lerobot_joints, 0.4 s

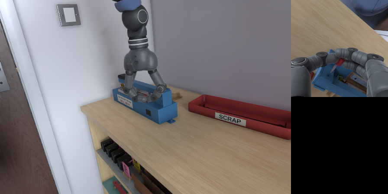R joints 128 29 -115 122 -68 23 62, 625 -84 100, 2 0 -100, -48 88 -1, 0, tips 0 -13 158, 15 -1 156, -15 17 161. Torso joints 456. Camera 263 -570 339, 56 75 -35, 77 -62 -10
{"j1.pos": 128.2, "j2.pos": 28.9, "j3.pos": -115.3, "j4.pos": 122.3, "j5.pos": -67.8, "j6.pos": 23.5, "j7.pos": 62.1, "grip.pos": 0, "thumb_x.pos": 0.0, "thumb_y.pos": -13.2, "thumb_z.pos": 158.2, "index_x.pos": 15.2, "index_y.pos": -0.5, "index_z.pos": 155.8, "middle_x.pos": -15.2, "middle_y.pos": 16.8, "middle_z.pos": 161.1, "t1.pos": 455.7}

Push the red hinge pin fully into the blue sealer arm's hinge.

{"j1.pos": 127.6, "j2.pos": 28.3, "j3.pos": -116.2, "j4.pos": 119.1, "j5.pos": -68.1, "j6.pos": 23.7, "j7.pos": 59.3, "grip.pos": 0, "thumb_x.pos": 0.0, "thumb_y.pos": -1.5, "thumb_z.pos": 151.4, "index_x.pos": 15.2, "index_y.pos": -4.0, "index_z.pos": 153.5, "middle_x.pos": -15.2, "middle_y.pos": -3.2, "middle_z.pos": 149.1, "t1.pos": 456.6}
